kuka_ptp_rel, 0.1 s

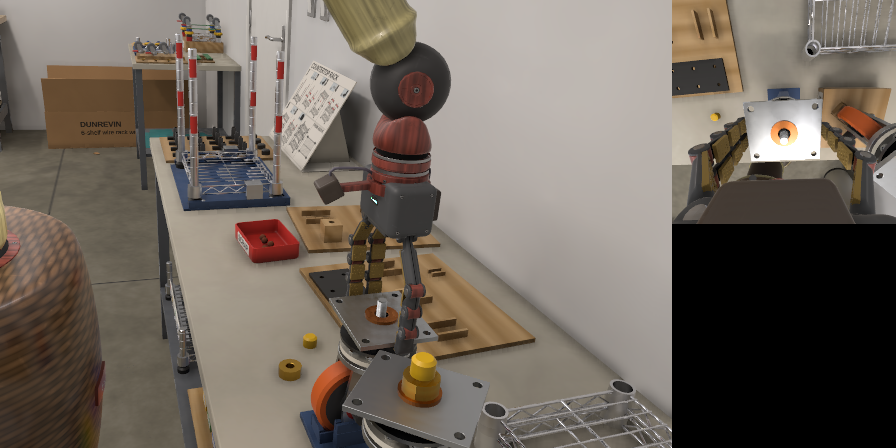R joints 8 12 34 98 0 35 -17, 541 -74 168, 0 0 -100, 14 -99 0, 109. Torso joints 247. Base. Camera 337 -684 542, 20 90 -38, 98 -19 7

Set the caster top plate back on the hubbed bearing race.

PTP_REL {A1 -0.01, A2 0.28, A3 0.14, A4 -0.12, A5 0.00, A6 -0.30, A7 0.01}
GRIP(101.5)
